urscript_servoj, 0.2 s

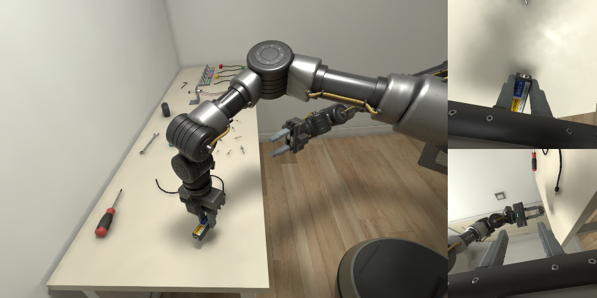R joints 56 -4 -84 82 -1 -2 -34, 481 305 125, 15 99 0, 0 0 -100, 50. L joints 103 15 109 84 69 15 -81, 458 611 55, 0 0 -100, -95 -31 0, 24. Torso joints 651. Camera 49 812 606, 66 -48 -58, -65 -75 -13
servoj([0.9855, -0.0632, -1.4664, 1.4233, -0.0161, -0.0427, -0.6004]) # right
rq_move(139) # right
servoj([1.8053, 0.2576, 1.8982, 1.4608, 1.2075, 0.2637, -1.4123]) # left
rq_move(199) # left
set_torso([0.651])

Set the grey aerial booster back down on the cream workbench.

servoj([1.7398, 0.3019, 1.9047, 1.3945, 1.2181, 0.2216, -1.5574]) # left
rq_move(253) # left
